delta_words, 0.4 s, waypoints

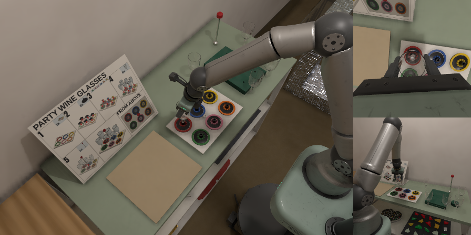R 18 848 563, -26 96 13, 45 0 89, 54. Camera 976, -1 85 53, 100 1 0

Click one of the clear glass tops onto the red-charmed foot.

R right 1 up 6 tipright 1 close 16
